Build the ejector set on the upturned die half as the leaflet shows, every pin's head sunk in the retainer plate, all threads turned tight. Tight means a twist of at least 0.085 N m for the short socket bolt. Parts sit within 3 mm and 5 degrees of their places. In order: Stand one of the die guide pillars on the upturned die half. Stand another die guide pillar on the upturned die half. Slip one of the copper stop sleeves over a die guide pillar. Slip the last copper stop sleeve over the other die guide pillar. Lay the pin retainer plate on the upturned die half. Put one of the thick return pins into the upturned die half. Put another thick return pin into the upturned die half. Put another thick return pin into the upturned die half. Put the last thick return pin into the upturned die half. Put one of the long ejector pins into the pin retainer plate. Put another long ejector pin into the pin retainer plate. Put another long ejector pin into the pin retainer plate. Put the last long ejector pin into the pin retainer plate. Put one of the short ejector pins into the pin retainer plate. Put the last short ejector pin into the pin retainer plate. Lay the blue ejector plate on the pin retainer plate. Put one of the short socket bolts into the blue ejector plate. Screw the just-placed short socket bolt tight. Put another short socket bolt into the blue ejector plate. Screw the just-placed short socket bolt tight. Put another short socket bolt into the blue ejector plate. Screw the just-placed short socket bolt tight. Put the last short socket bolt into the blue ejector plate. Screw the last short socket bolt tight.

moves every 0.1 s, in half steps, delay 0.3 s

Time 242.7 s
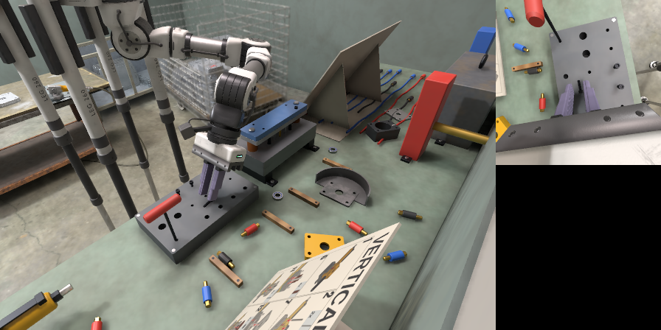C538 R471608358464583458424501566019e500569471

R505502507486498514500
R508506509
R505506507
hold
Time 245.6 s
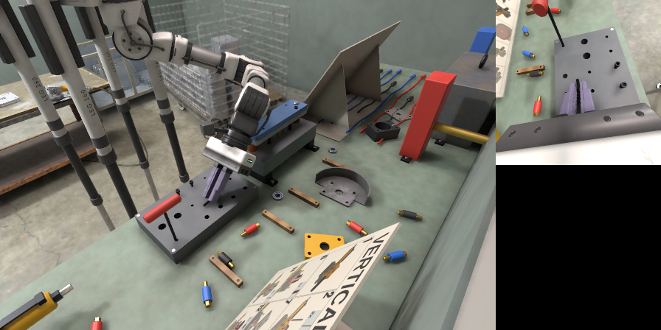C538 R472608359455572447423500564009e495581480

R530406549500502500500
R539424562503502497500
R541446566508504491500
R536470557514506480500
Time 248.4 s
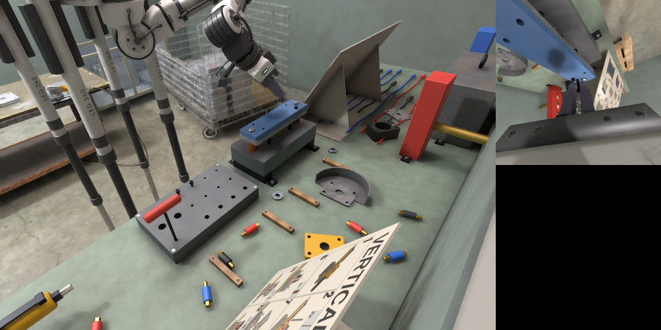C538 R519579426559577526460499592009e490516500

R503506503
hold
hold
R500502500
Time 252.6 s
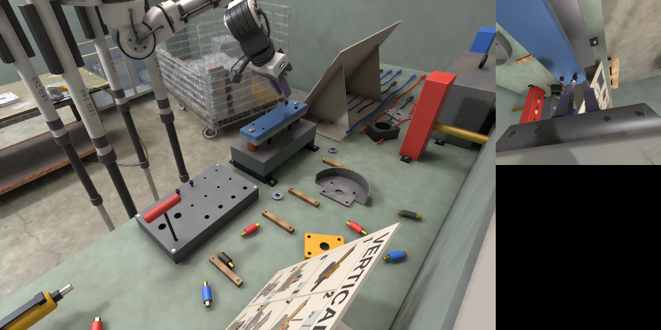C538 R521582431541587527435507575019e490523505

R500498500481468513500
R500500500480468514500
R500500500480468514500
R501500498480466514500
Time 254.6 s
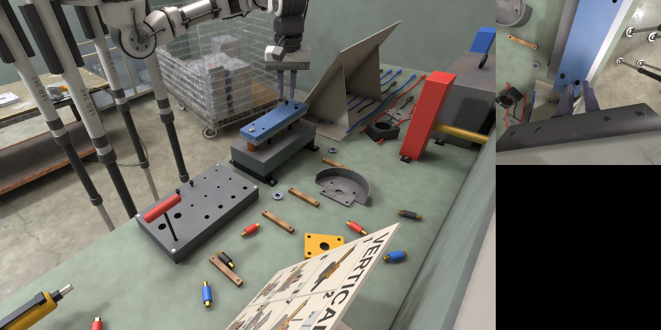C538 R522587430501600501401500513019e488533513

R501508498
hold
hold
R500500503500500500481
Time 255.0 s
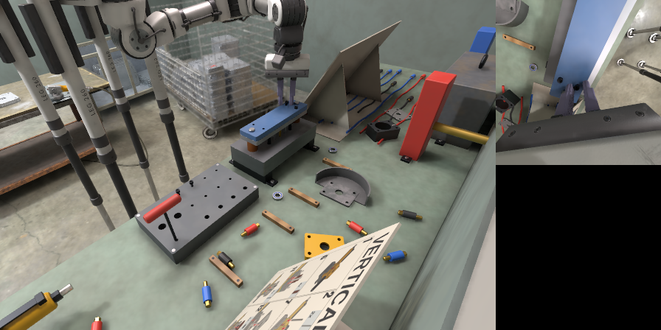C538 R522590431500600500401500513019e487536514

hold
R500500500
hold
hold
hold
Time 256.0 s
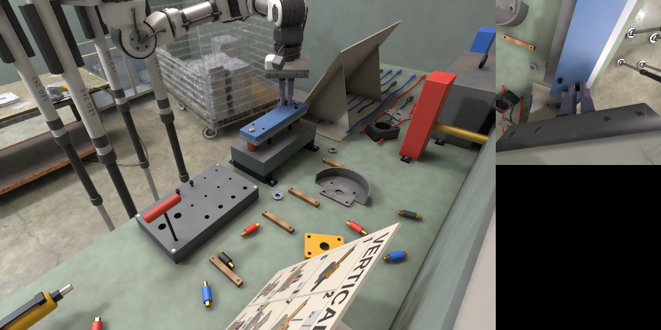C538 R522590431500600500401500513009e487536514

R500500500500582500500
R500500500500598500500
R500500500501602498500
R500500500501602498500
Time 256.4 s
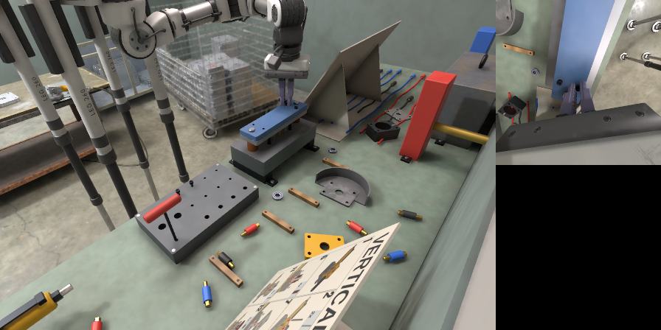C538 R522590431501600500408501539009e488537514

R500500500501602498500
R500500500502602501500
R500500500502602501500
R499500502501602498500
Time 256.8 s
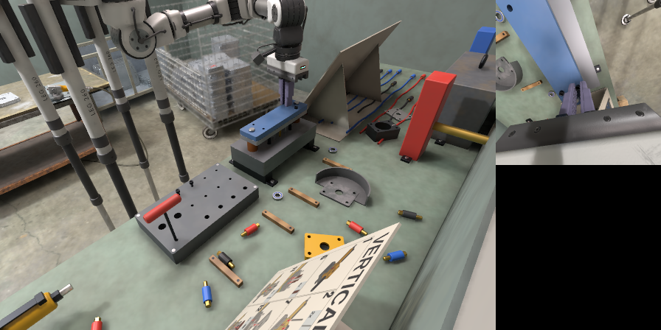C538 R522590431501600500464500593009e488539514

R500500503501602498500
R500500503501602498500
R499502502502594501510
R499502502500552500505
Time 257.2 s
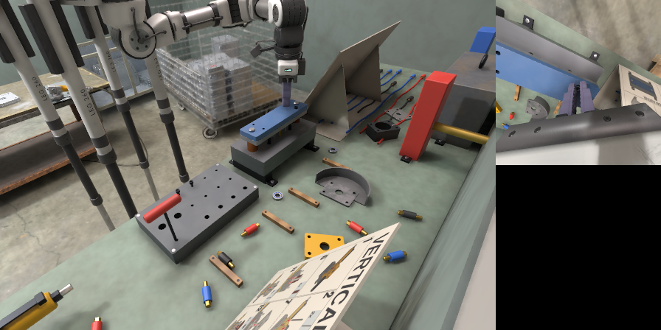C538 R522590431501600500534500594009e488541514

R499502502500500500500
R499500502500444500500e500502500
R499500502502406501500
R500500500500388503500
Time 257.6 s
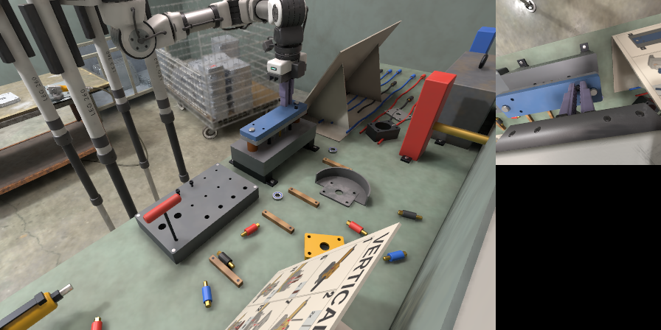C538 R522590431501600500567500575009e488542514

R500500500499384502500
R500500500500384500500
R500500500500384500500
R500500500499384502500
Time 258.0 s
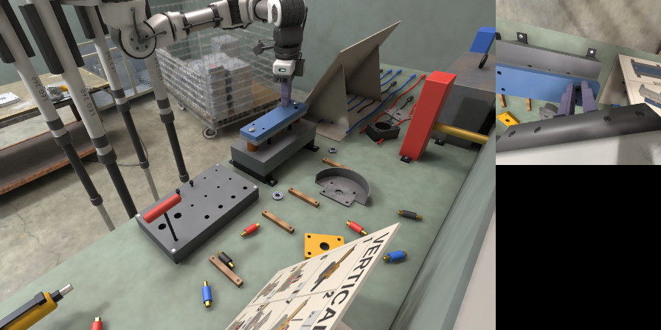C538 R522590431500600500512500599014e488541514

R500500500499382502500
R500500500499384502500e497492503
R500500500500384500500
R500500500500384500500
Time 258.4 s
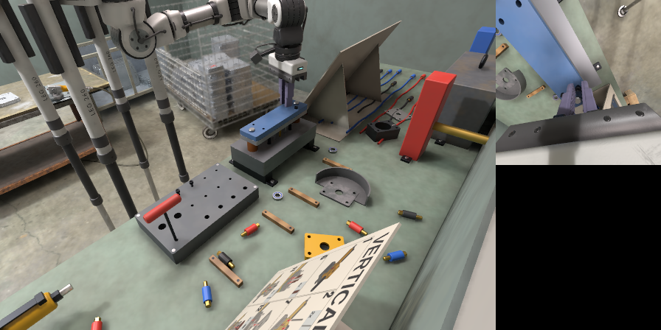C538 R521590431500600500428500569014e488537514

R500500500500384500500
R500500500497384500500
R500500500499384502500
R500500500499384502500e498490499
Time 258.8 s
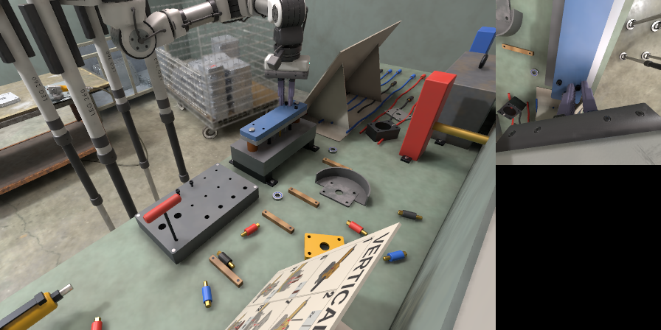C538 R521590431501600501400501505014e487535514

R500500500500384500500
R500500500500384500500
R500498500500390500500
R500500500500428500500
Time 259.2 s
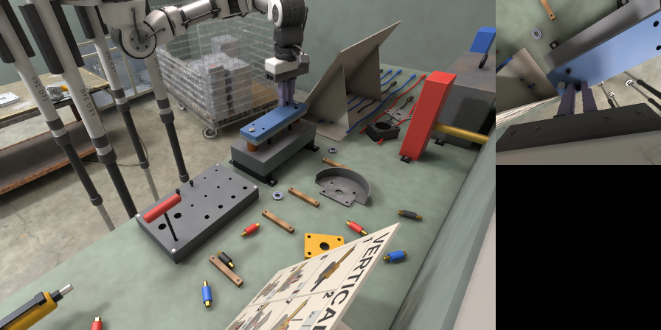C538 R522590431500600500435501424014e487532514

hold
hold
hold
R500500500500510500486
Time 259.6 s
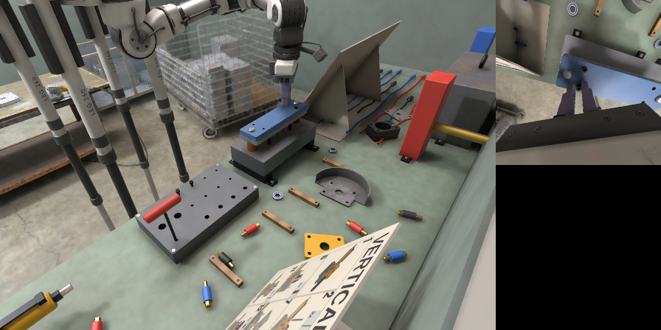C538 R522590431501600501481501402014e486528514

R500500500500524500500
R500500500500560500500
R500500500500594500500
R500500500500612500500
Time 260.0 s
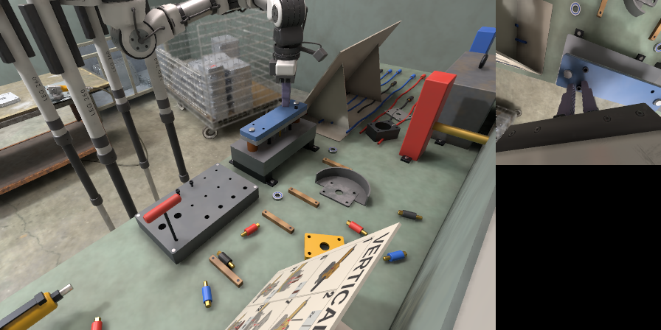C538 R522590431501600501477501403014e486529514

R500500500500614500500
R500500500501616498500
R500500500501616498500
R500500500500616500500
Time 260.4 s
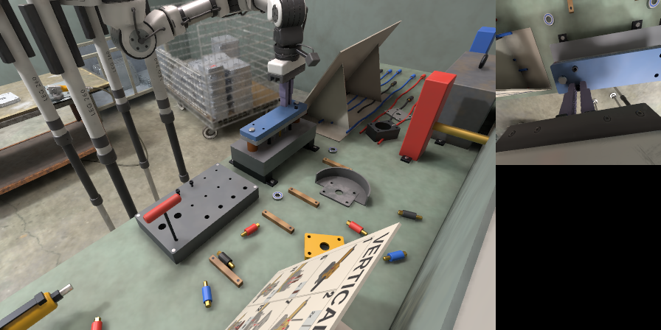C538 R522590431500600500417500444009e487532514

R500500500500616500500
R500500500501616498500
R499500502501616498500
R497500500500616500500
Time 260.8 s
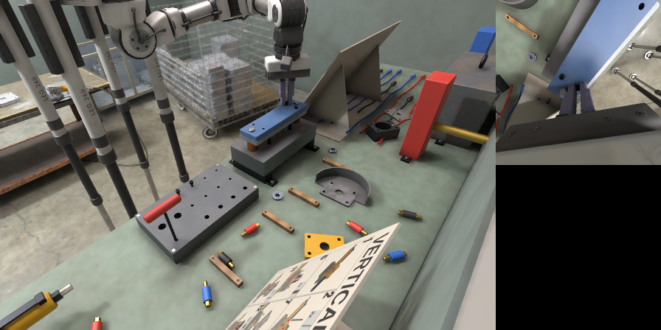C538 R522590431500600500401500512009e487536514

R497500500500618500500
R497500500501618498500
R499500502501616498500
R499500502503616500500
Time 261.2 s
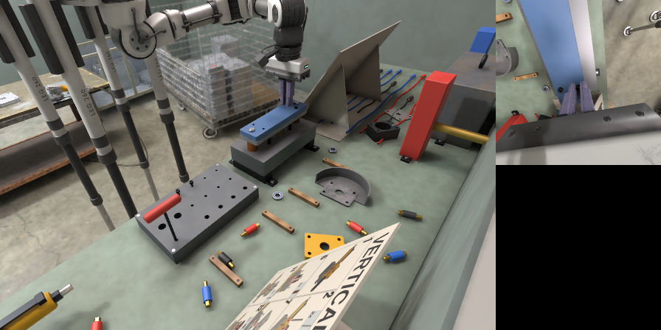C538 R522590431501600500449500586008e488539514

R497500503503612500500
R497500503502586501500
R497500503502558501500
R497500503502542501500
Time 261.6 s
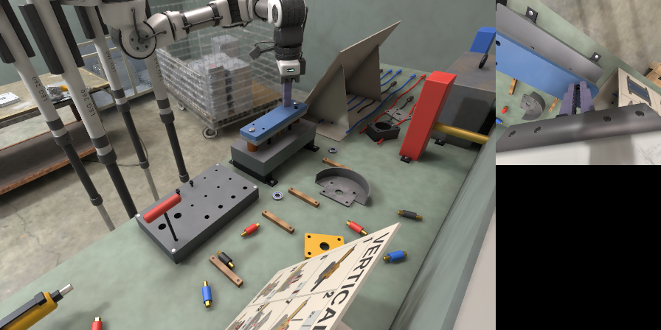C538 R522590430501600500518500598008e488541514

R497500503501538498500
R497500503501538498500
R497500503502536501500e501506498
R497500503502522501500
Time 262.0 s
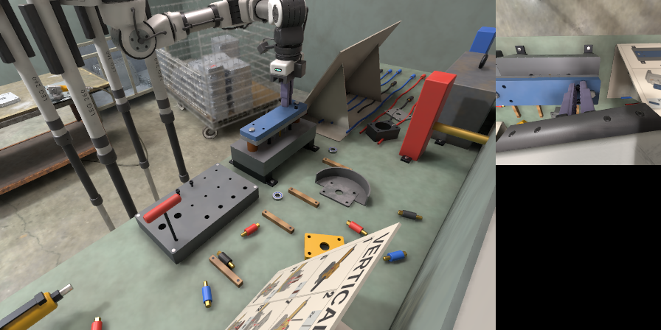C538 R522590430501600500556500583008e488542514

R497500503502508501500
hold
hold
R500500500500500500500
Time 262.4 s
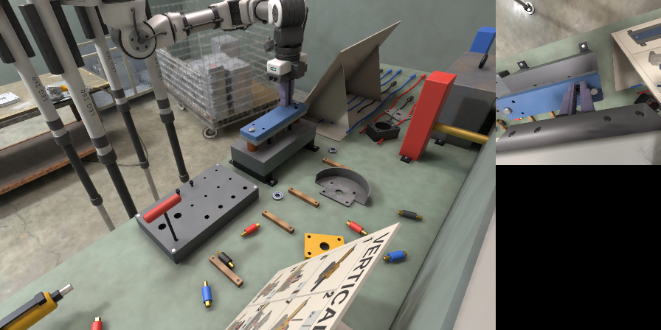C538 R522590430501600500572499569008e488543514

hold
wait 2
R499500502502488501510
R497500503502474501506
R497500503500444500500
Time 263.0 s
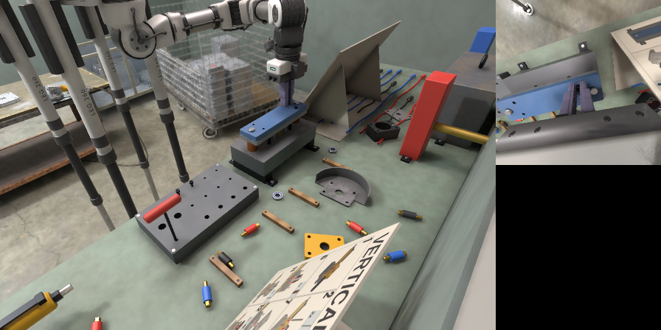C538 R522590430501600500572500569008e488543514

R497500503500416500500
R500498500500400500500
R500500500499398502500
R500500500499396502500
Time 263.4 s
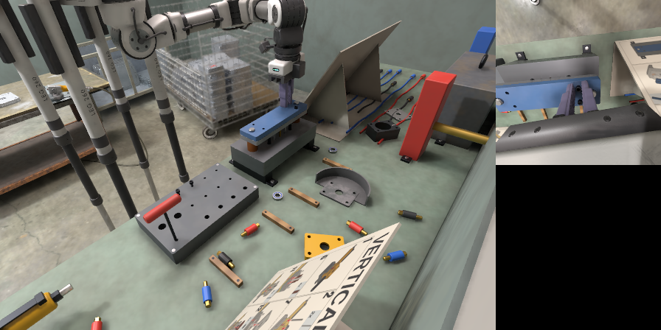C538 R521590431501600500543499590014e488541514

R500500500499396502500
R500500500500396500500e499494502
R500500500500396500500
R500500500499396502500
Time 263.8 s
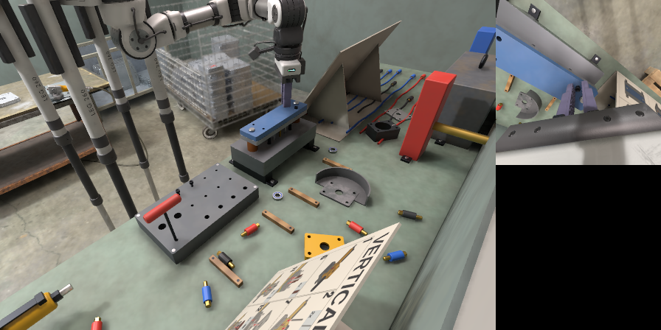C538 R521590431501600500473500596014e488539514

R500500500499398502500
R500500500500398500500
R500500500500404500500
R500500500498436499500
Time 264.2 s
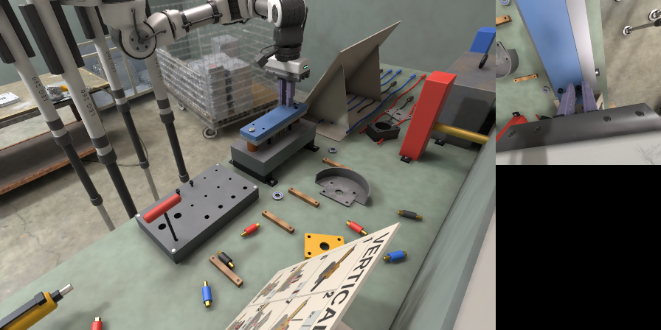C538 R521590431500600501411500546014e488537514

hold
R500500500500496500500
hold
R500500500500502500486
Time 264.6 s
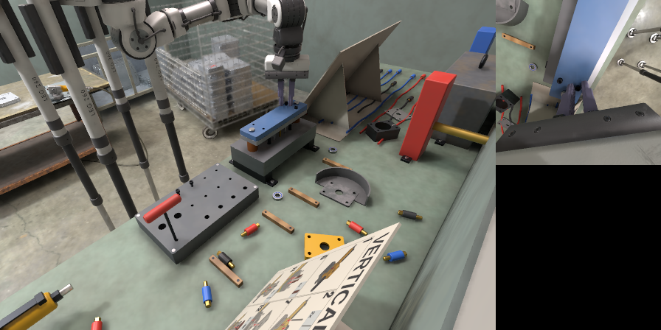C538 R522590431501600500401501510014e487535514

R500500500500510500500
R500500500500524500500
R500500500500554500500
R500500500500584500500
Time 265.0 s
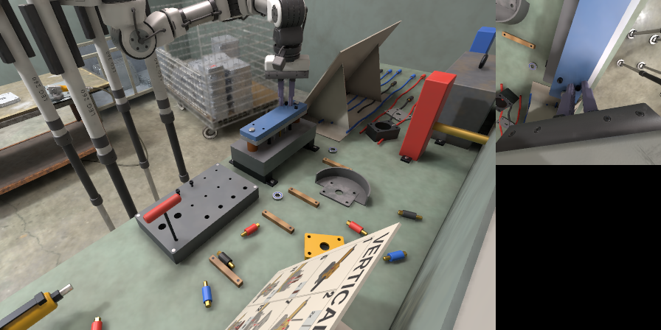C538 R522590431501600500401501515011e487535514

R500500500500600500500
R500500500501604498500
R497500500501604498500
R497500500501604498500
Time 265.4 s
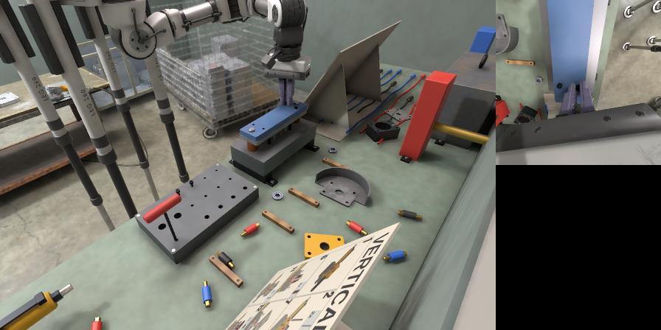C538 R522590431501600500420501560008e488537514

R499500502502602501500
R499500502502598501500
R499500502502576501500
R499498502501552498500
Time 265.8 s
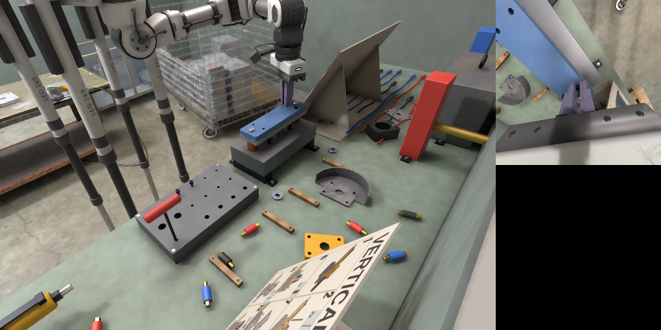C538 R522590431501600500488500599008e488539514

R499498502501538498500
R499498502500534500500
R499498502502534501500
R497498503502538501500
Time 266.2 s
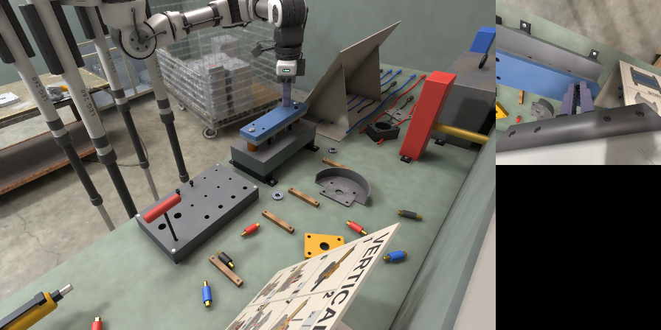C538 R522590430501600500526500597008e488540514

R497498503501560498500
R497498503501578498500
R497498503502560501500
R497498503502526501500
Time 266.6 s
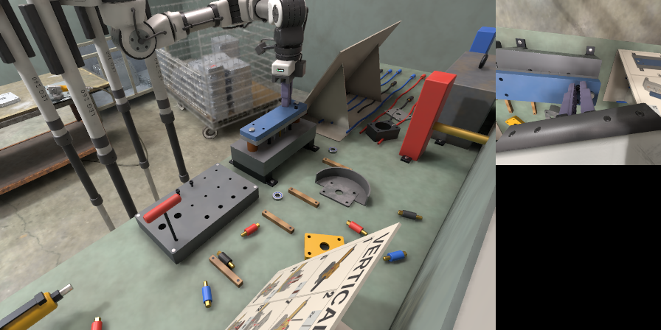C538 R522590430501600500558499582008e488541514

hold
hold
R500500500500500500500
hold
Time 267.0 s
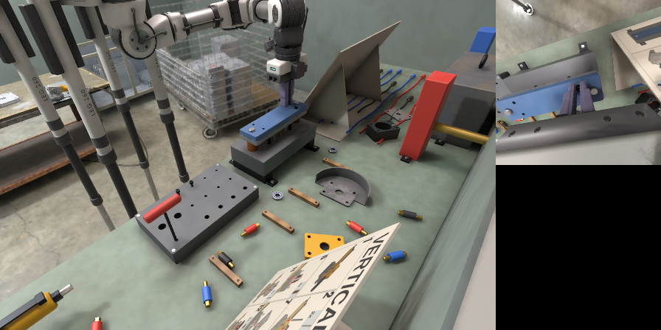C538 R522590430501600500572500569008e488542514

hold
hold
R499500502500500500510
R499500502500500500507
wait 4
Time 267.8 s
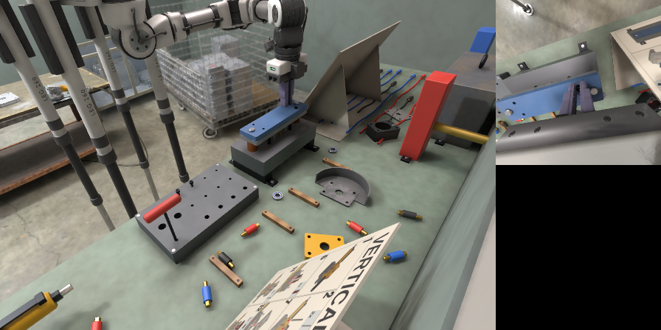C538 R522590430501600500573500569009e488542514

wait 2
R500498500500488500500
R499498502502472501500
R499500502502438501500
R500500500500408500500
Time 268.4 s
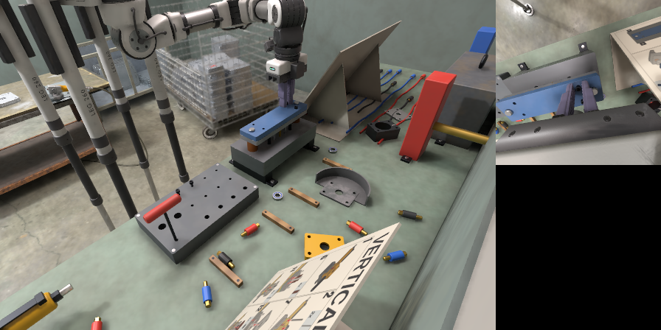C538 R522590431501600500572500569015e488542514

R500500500497388500500
R500498500499384502500
R500498500499384502500
R501498498500384500500
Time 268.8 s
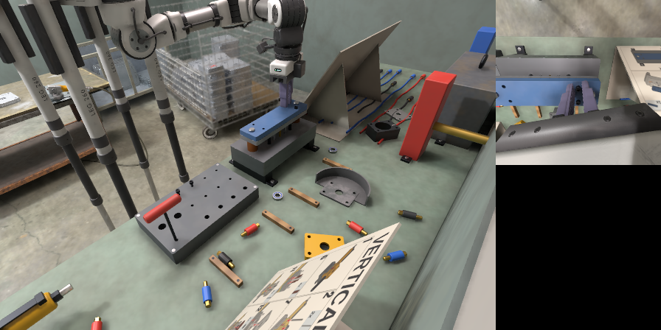C538 R522590431501600501531499595015e488540514

R500500500500384500500e499494502
R500500500499384502500
R500500500499384502500
R502500501499382502500
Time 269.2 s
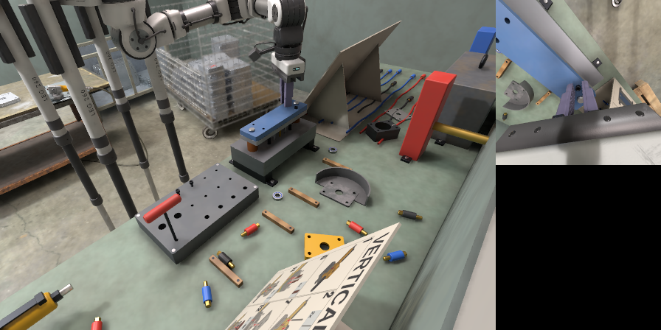C538 R522590431501600501452500588015e488537514

R500498500500382500500
R500498500500384500500
R498498499500384500500
R500500500497384500500
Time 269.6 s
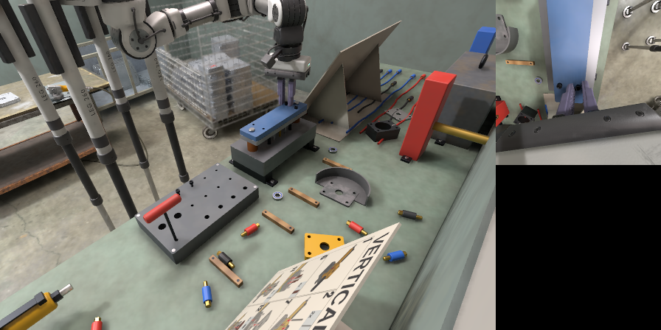C538 R522590431500600500403500525015e487534514

R500500500499384502500
R500500500499384502500
R500500500500384500500
R500498500500384500500e494480500
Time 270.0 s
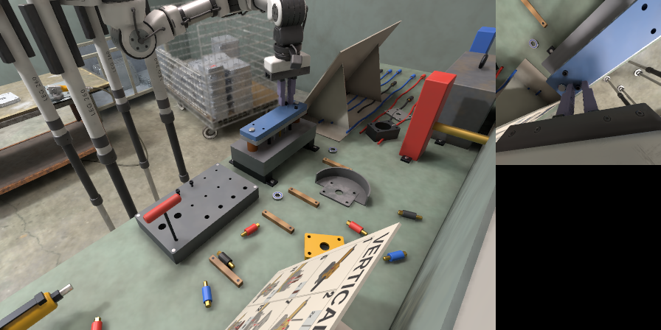C538 R522590431501600500416501446015e486529514

R500498500500382500500
R500500500499382502500
R500500500499384502500
R500500500500392500500
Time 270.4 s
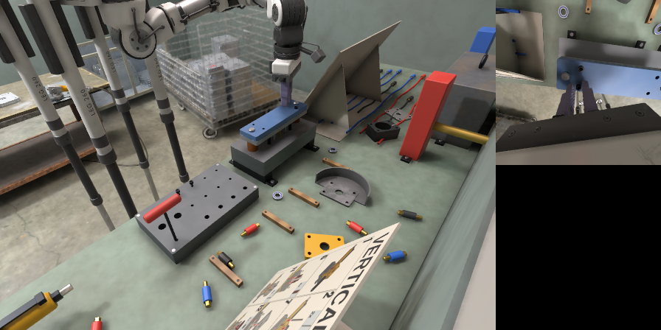C538 R522589431501600500481501402015e485525513

R500500500500428500500
hold
R500500500
hold
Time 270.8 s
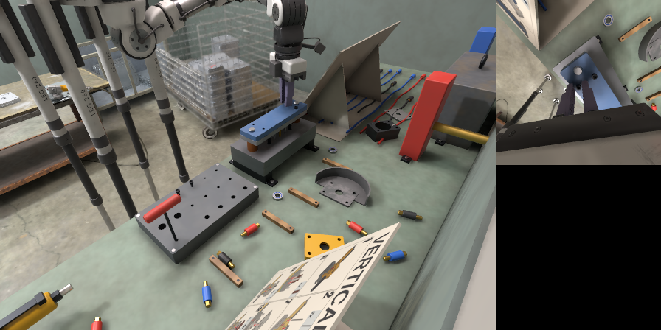C538 R522590431501600501555500417015e484519512

hold
hold
R500500500500500500485
hold
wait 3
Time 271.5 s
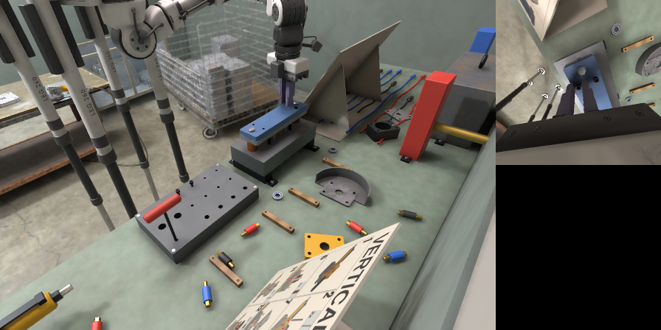C538 R522589431501600500560500420015e484519512

hold
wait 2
R500500500500510500500
R500500500500526500500
R500500500500560500500
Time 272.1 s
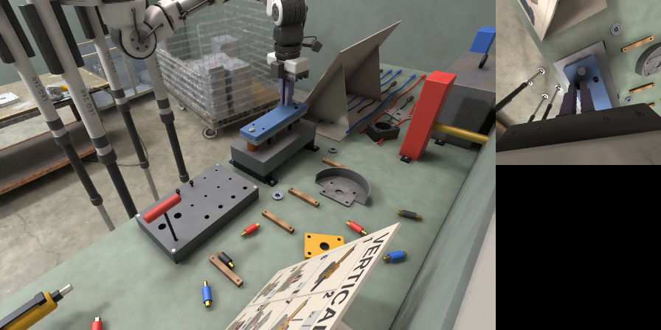C538 R522589431501600500560500420009e484519512

R500500500501592498500
R500500500501612498500
R500500500501616498500
R500500500500616500500
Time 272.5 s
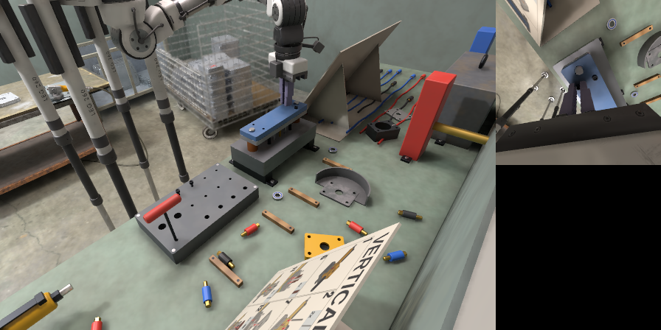C538 R522590431500600500535500406009e485522513

R500500500500616500500
R500500500500616500500
R500500500501616498500
R500500500501616498500
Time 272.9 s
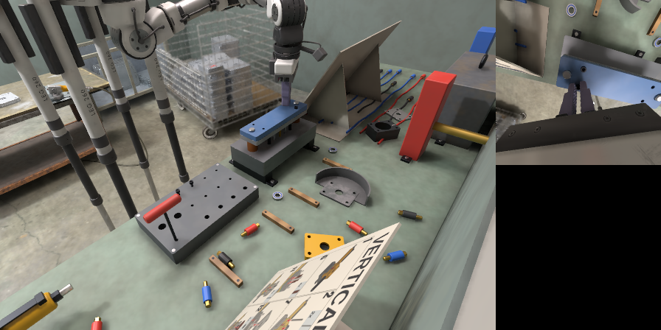C538 R522590431501600500456501410009e486527514

R500500500501618498500
R500500500500618500500
R500500500500616500500
R500500500501616498500
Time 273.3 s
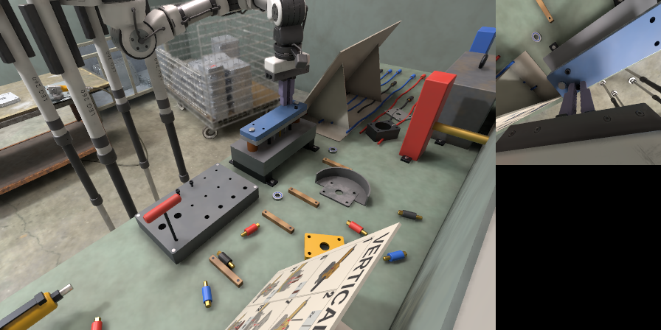C538 R522590431501600500402501481009e487531514

R500500500501616498500
R500500500501616498500
R500500500501616498500
R500500500501616498500
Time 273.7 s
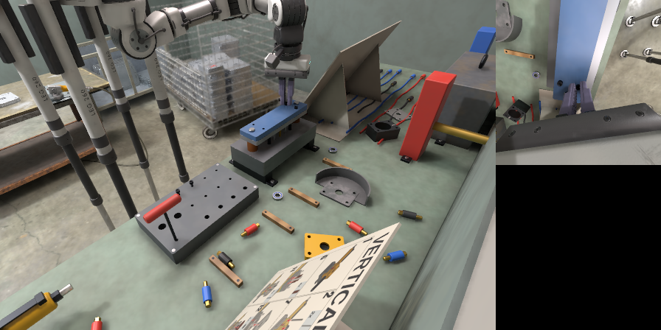C538 R522590431501600500413501550009e487535514

R500500500500616500500
R500500500500618500500
R499500502501618498500
R499500502501616498500
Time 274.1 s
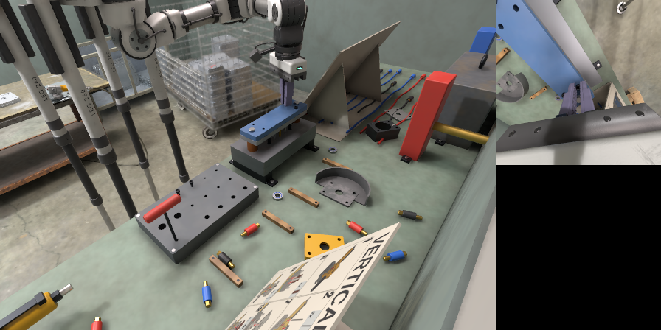C538 R522590431501600500477500597009e488538514

R499500502501606498510
R499500502502562501505
R499500502502506501500e503508497
R500500500500448500500
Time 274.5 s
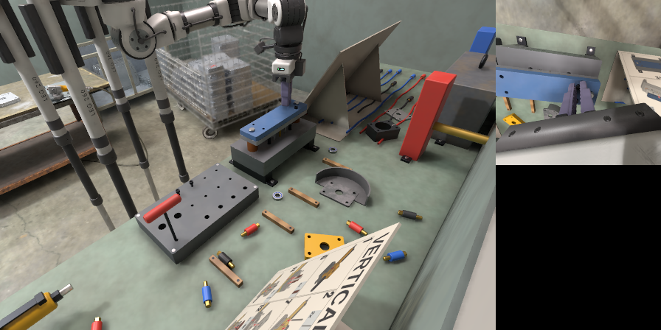C538 R522590430501600500555500584009e488541514

R500502500500408500500
R500502500500390500500
R500500500499388502500
R500498500499388502500
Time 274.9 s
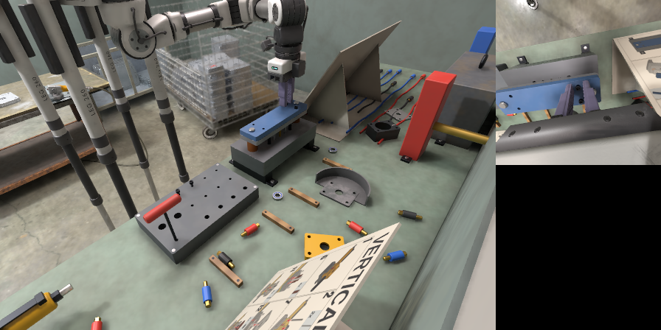C538 R522590431501600500542500591019e488541514

R502500501499388502500
R500500500500388500500
R500500500500388500500
R500500500500388500500e500490497
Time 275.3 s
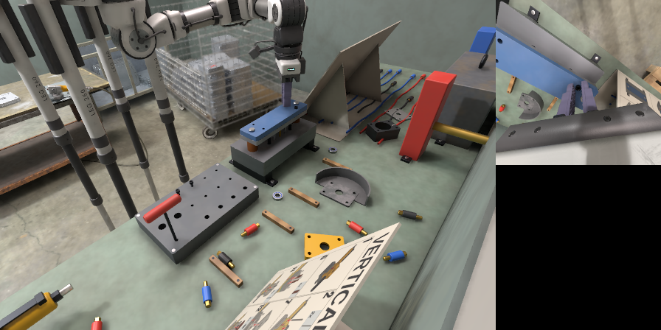C538 R522590431500600500474500597014e488538514

R500500500499388502500
R500500500499388502500
R500500500499388502500
R500500500500388500500
